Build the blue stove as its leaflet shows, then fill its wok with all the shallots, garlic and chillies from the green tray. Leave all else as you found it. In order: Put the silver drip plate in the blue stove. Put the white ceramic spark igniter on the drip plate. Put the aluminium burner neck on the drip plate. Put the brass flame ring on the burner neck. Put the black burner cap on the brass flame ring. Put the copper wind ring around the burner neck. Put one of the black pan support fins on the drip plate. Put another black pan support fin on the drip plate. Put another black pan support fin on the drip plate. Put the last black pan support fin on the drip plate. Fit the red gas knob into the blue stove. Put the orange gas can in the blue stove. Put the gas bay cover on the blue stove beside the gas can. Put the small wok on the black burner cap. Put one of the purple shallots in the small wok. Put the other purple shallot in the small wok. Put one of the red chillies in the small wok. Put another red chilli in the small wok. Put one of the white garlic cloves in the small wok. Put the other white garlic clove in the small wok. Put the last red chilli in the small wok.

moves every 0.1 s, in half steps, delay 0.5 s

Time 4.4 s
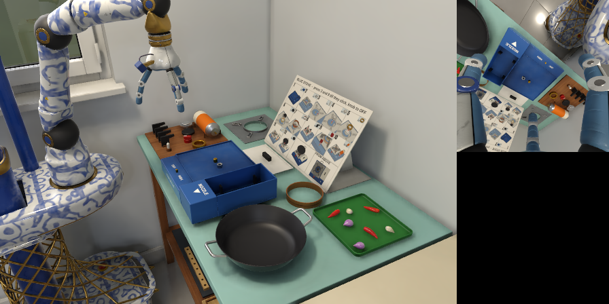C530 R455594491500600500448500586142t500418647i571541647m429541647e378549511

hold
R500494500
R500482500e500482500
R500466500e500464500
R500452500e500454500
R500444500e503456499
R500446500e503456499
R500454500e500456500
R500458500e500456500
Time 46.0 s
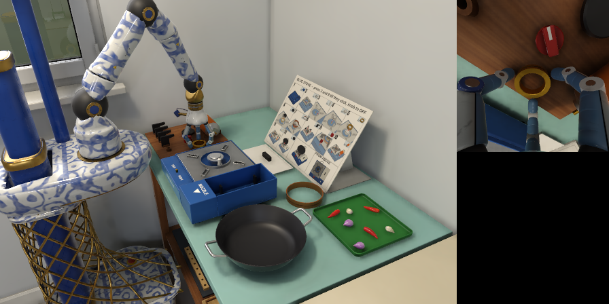C530 R463679583500600500580500559063t500461646i534520646m466520647e431546555

Rm505498500
hold
Ri500501500m502500500
Rt500505499i494497499m507497498
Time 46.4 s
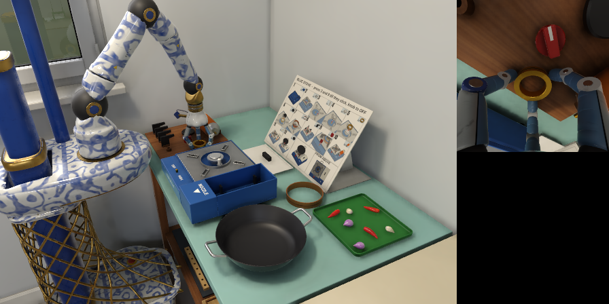C530 R463679583501600500580499559057t500464646i532518646m468518647e432546556

Rt500510497i487493496m513493496
Rt500514496i482490494m518490494
hold
R499500497t500511497
R501478490i484491495
R507450479500496500500
R516420455502490501500
R527406427502486501500
R537416400500482500500
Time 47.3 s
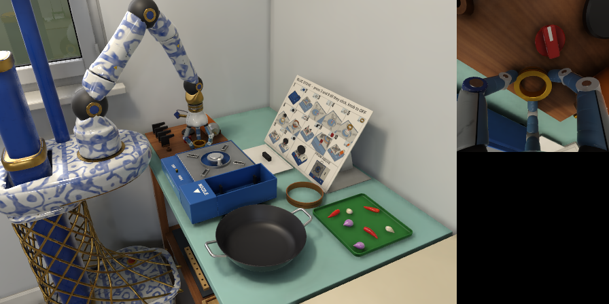C530 R463680583501600500580499559052t500466646i530517646m470517646e432547556

R542434385499480502500
R546462372499480502500
R549484365497482501500
R548498368498482499500
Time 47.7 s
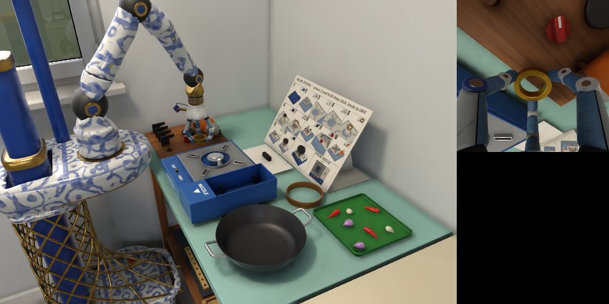C530 R466668576501600501578499563052t500466646i530516646m471516646e428541549

R543502382498484499500
R529512415500490500500
R516518453498494499500
R507516481
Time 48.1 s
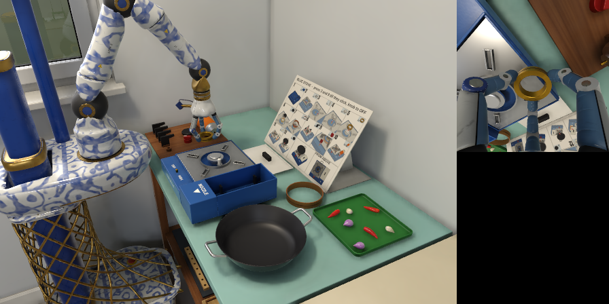C530 R474656552500600501568499573052t500466646i530516646m471516646e422534533

hold
hold
hold
hold
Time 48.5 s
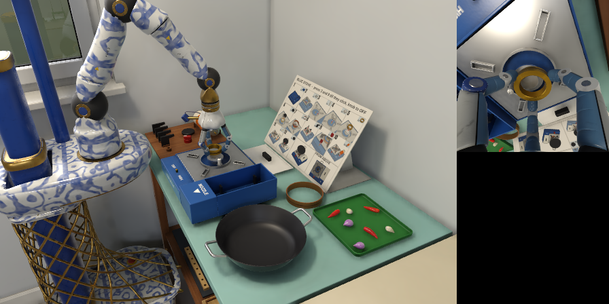C530 R482658530500600502561499580052t500466646i530516646m471516646e426536523

hold
R497498501
hold
hold
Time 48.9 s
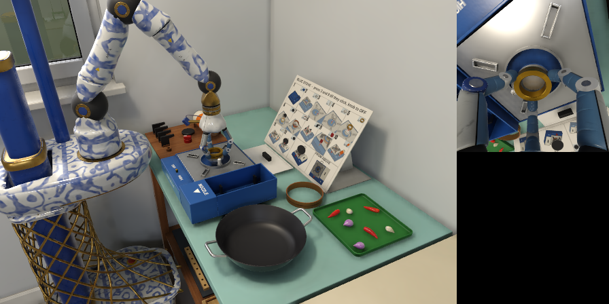C530 R482659529500600500560499580052t500466646i530516646m471516646e427537522

hold
R500500500i483492494m516492495
R502502501
R504506499501500498500
R503508499
R500508500
R500506500
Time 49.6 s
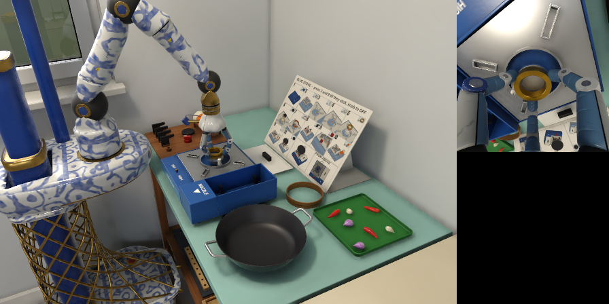C530 R482659529500600500560499580052t500466646i530516646m471516646e427536522

R500506500
hold
hold
Rt500506499i491496498m509496498
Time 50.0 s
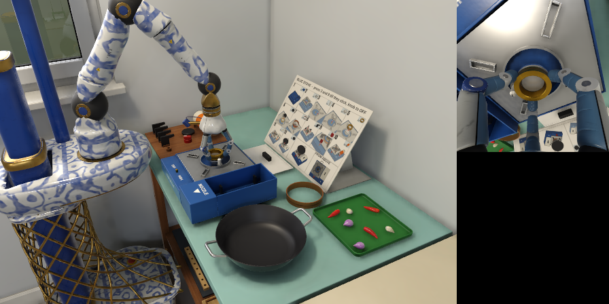C530 R482661529501600501560499580052t500466646i529517646m470516646e428537522

R500500500t500499500i500500501m501500500
Ri501500500m499500500
Rt500498500i501501500m499501500
Ri501501500m499501500
R499496502i501501500
R497476508
R491458520500504500500t500498500i502501500m498501500
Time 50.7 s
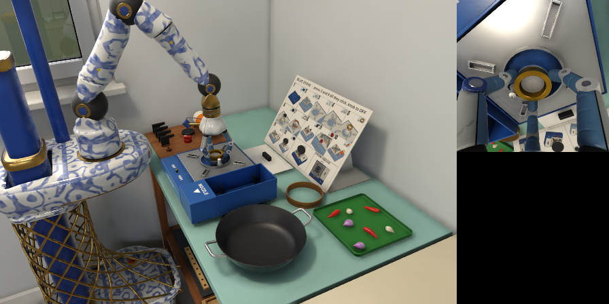C530 R482662529501600501560499580055t500464646i531517647m469517647e429537522

R475466559500510500500t500495500i504502500m495503500
R459486600500518500500i504502500
R450498625499522502500i503502500m497502500
R445500627499522502500
R445498627502522501500i501501500
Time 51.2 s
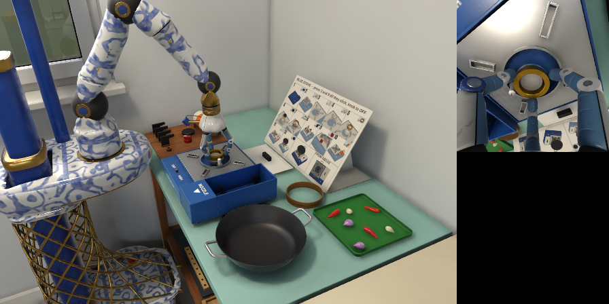C530 R482659530501600501560499580058t500463646i532518647m468518647e427537522

R447500630502522501500
R447506630501522503500
R447516628501522503500
R448530626502522501500
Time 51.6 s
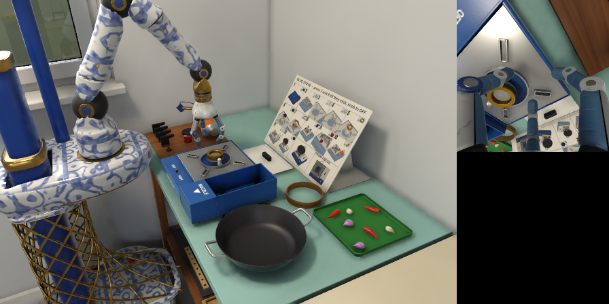C530 R474656551501600500570499571067t500458646i536520647m464521647e421533530

R449546622502524501500
R455558611502522501500
R462562599502520501500
R470550574502516501500
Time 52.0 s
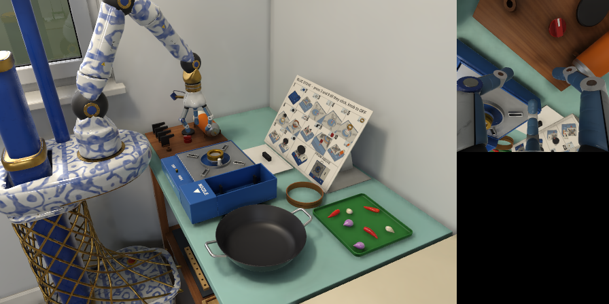C530 R463656578501600500581500559068t500458646i536521646m464521647e419534542

R479534548502510501500
R492516523
hold
hold
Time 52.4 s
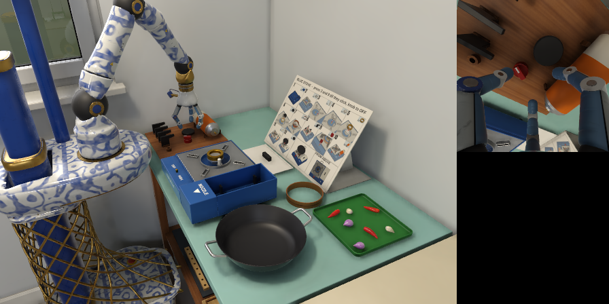C530 R453666603500600499589500545068t500458646i536521646m464521647e421541558

hold
hold
hold
hold
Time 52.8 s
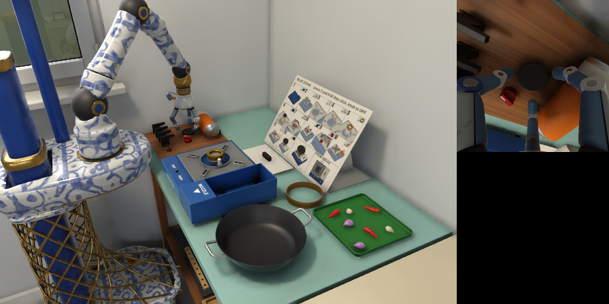C530 R449673612500600499592501540068t500458646i536521646m464521647e422547568

R501500498
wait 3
R500516500501502498500
R502532501t500502500i498499500m503499500
R500536500t500504500i496498500m504498500
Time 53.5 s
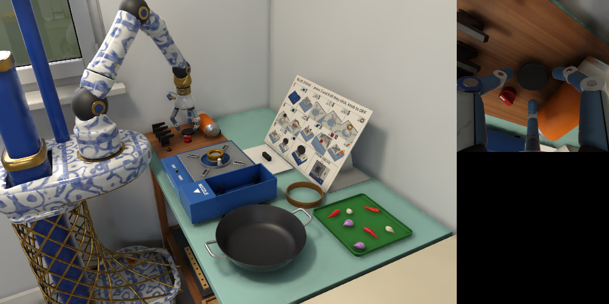C530 R449673612500600500592500540068t500458646i536521646m464521647e422547568

R500532500t500504500m504498500
R499518497t500504500i496497500m504497500
R501506498t500504500i496497500m504497500
Rt500504500m504498500
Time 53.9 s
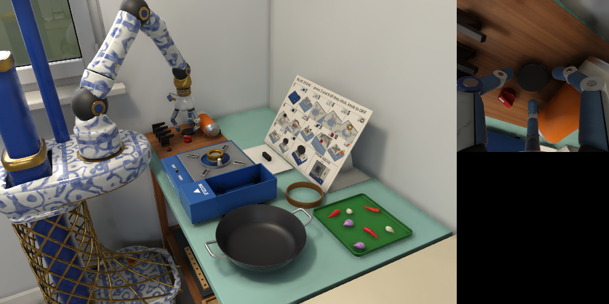C530 R449675612500600500592500539068t500458646i536521646m464521647e422547569

Rt500499500i496498500m504498500
Ri496498500m504498500
Rm504498500
R498506499i496498500
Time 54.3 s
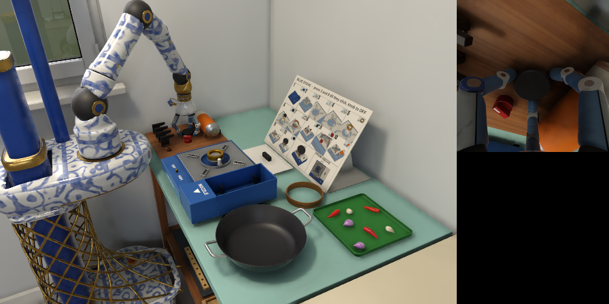C530 R449679612501600501592499539060t500463646i533519646m467519646e424550572

Ri500501500m504498500
Rt500503500i496498499m504498499
Rt500507499i490495498m510495498
Rt500511497i485492495m515492495
hold
R501502498
R503480491499498502500
R508454477500494500500
R522428448500488500500
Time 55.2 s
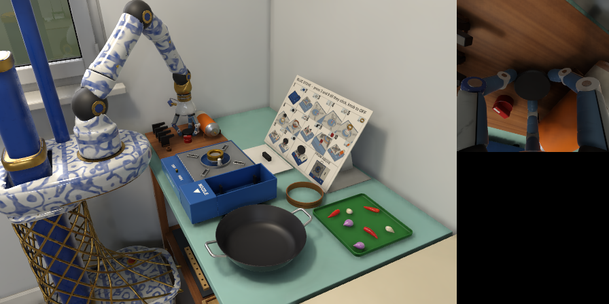C530 R449679612501600501592499539054t500464646i530517646m470517646e423550572

R534414419500482500500
R544414397499478502500
R546424385499476502500
R551444378497476501500
R555462371498476499500
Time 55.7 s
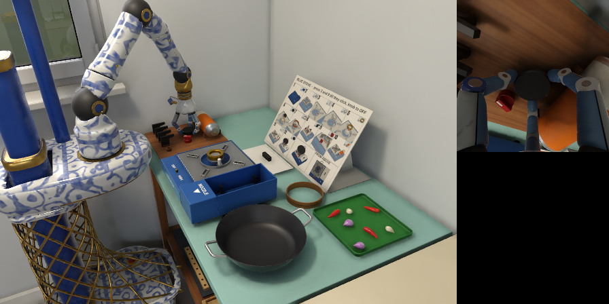C530 R450676610501600500591499541053t500465646i529516646m470517646e423548568

R557480367498478499500
R555492365497478501500
R555496365499478502500
R555498365500478500500
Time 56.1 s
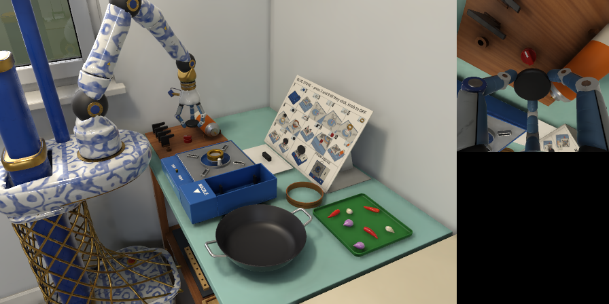C530 R458659590500600501584499554053t500465646i529516646m470517646e419536549

R553498370498478499500
R547500383498480499500e523510451
R535510417498486499500e524512462
R518520453498492499500
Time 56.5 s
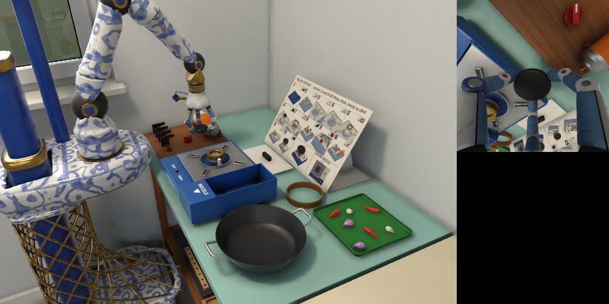C530 R469654563500600501574499567053t500465646i529516646m470517646e419533536

R508514484
R502504494
hold
hold
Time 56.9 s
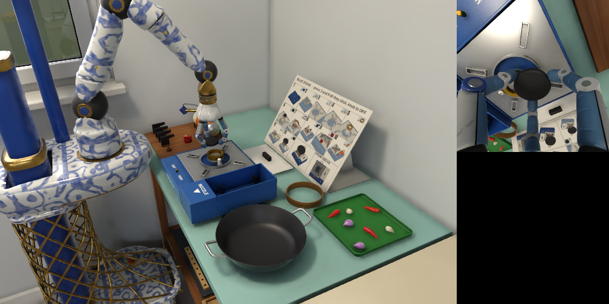C530 R480654536500600501562499578053t500465646i529516646m470517646e423534525

hold
R500502500
R498506499501500498500
R498508499
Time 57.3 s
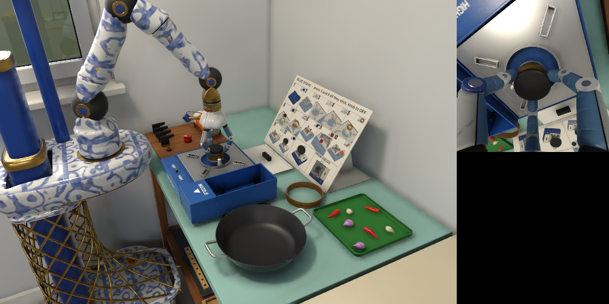C530 R482657529500600501559500580053t500465646i529516646m470517646e426536522

R498508499i486494496
R500508500
R500508500
hold
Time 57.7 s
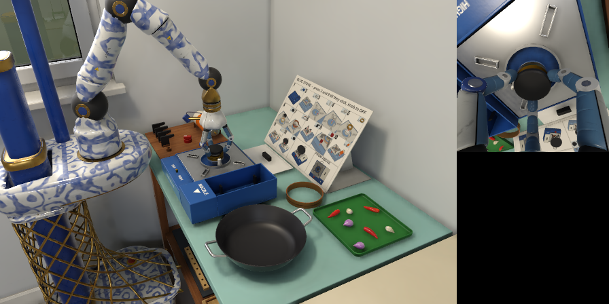C530 R482657529500600500560500580053t500465646i529516646m470517646e426536522

hold
R500500500
hold
hold
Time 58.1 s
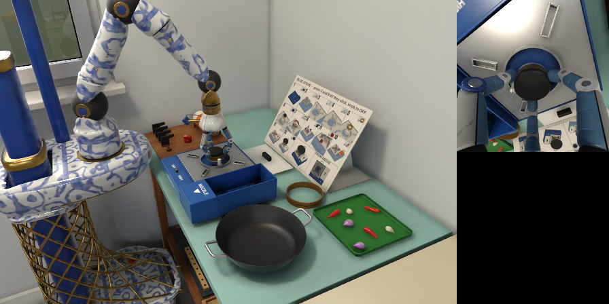C530 R482659529501600501560499580053t500465646i529517646m470517646e427536522

hold
Rt500504499i493497498m507497498
Rt500499500i499500500m501500500
R500498500i501500500m499500500
Rt500499500i501501500m499501500
Rt500499500i501501500m499501500
R500496500
R506476496
R518458489t500498500i502501500m498501500
R557466471499502497500t500491500i508505500m493504500
R595486452499502497500t500486500i513507500m488507500
R618500441499504496500t500482500i516509500m484509500
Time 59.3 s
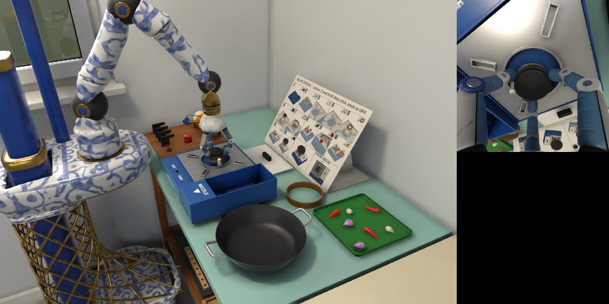C530 R482660529501600501560499580057t500463646i531518646m468518646e427537522

R621500438t500482500i516509500m483510500
R618500439498504495500t500483500i516510500m483510500
R621502438498504493500t500484501i516509500m484510500
R621502438t500481500i516509500m484509500
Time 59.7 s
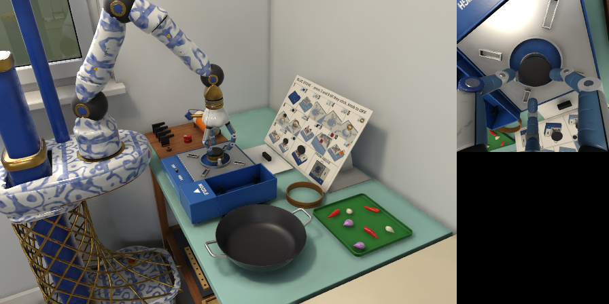C530 R487653526501600500560499580063t500460646i534520646m466519646e426536521

R622502436498502493500t500489500
R618514439498504493500t500495500m495503500
R613532444499504491500t500499500
R590564455499504491500
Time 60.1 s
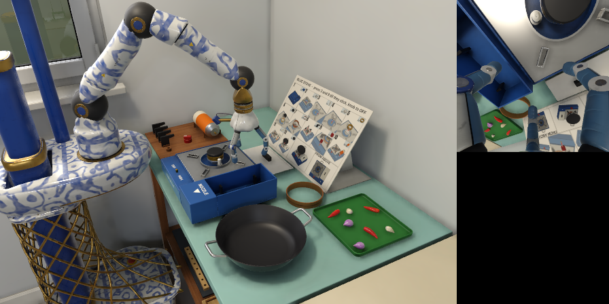C530 R515653512503600500562498578114t500434646i556532647m444532647e445551514

R566590468
R543584481498502495500
R527560490498502495500t500501500
R514530496
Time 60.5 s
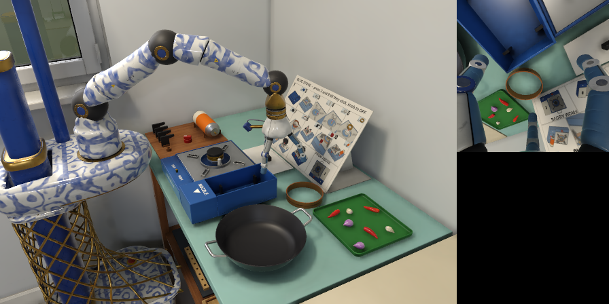C530 R537654500505600499564497577142t500420647i569540647m431540647e456567510

hold
R503502499
hold
R500502500
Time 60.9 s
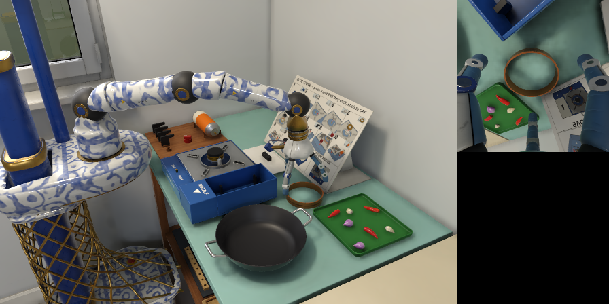C530 R551669493508600498565496576142t500419647i569540647m431540647e466595508

R503516499501500498500
R503530499t500503500i498499500m502499500
R503536499t500505500i496498500m504498500
R500532500t500505500i496498500m504498500
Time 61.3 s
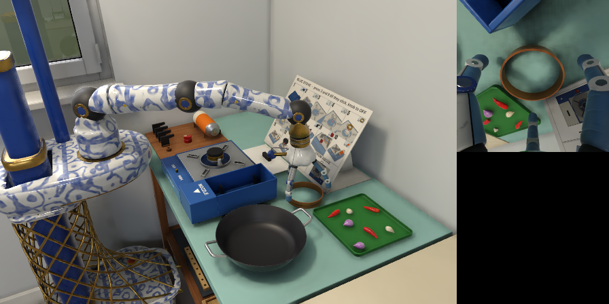C530 R552673492510599498566495575142t500420647i569540647m431540647e467600508

R500518500t500504500i496498500m504498500
R500508500i496498500m504498500
Rt500502500m503498500
Rt500502500i497498500m503498500
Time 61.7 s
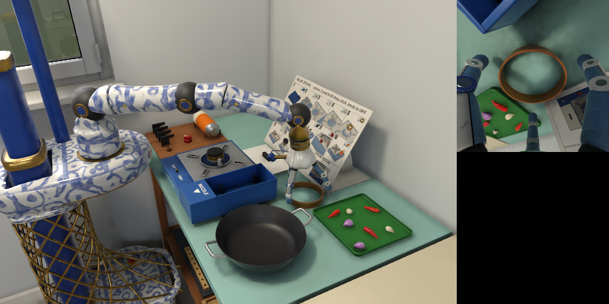C530 R553676492510599498566495575142t500421647i569539647m431540647e467602508

Rt500503500i497498500m503498500
Rt500503500i497498500m503498500
Rt500503500i497498500m503498500
Rt500503500i497498500m503498500
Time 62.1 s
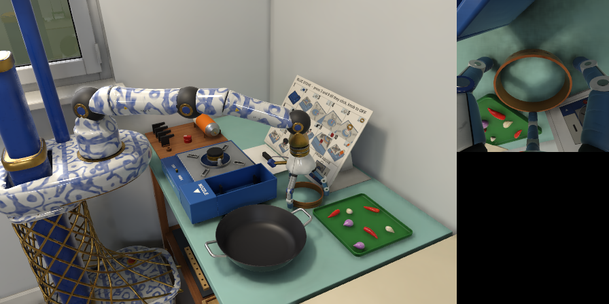C530 R553680492511599498566495575130t500427647i563536647m437537647e467605508

Rt500503500i497498500m504498500
Rt500503500i497498500m504498500
Rt500499500i499500500m501500500
Rt500505501i492496501m507496501
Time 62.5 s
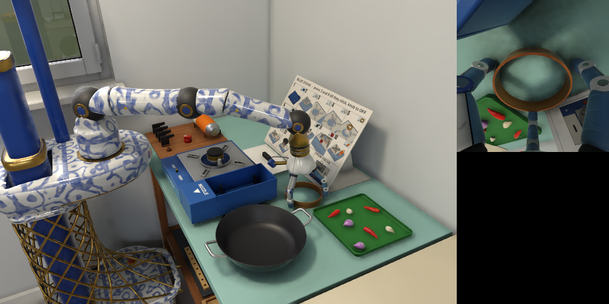C530 R553681492511599498565495575122t500431647i559534647m440534647e467605508

Rt500511501i484491501m515491501
Rt500516501i479488501m521488501
R500494500i480489500
R498474499
R495446502
R487412506m519489500
R480386510500498500500i481489500
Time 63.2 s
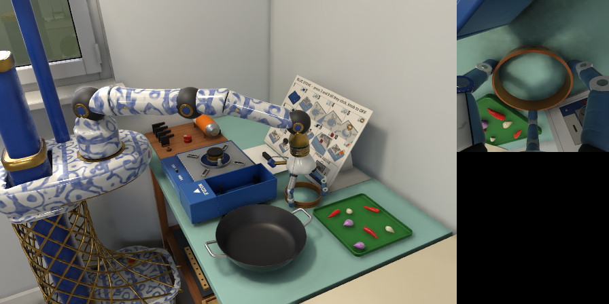C530 R553681492511599498565495575114t500434647i555532647m444532647e467605508

R469374515
R459374520500496500500
R438388533
R415410545501496503500
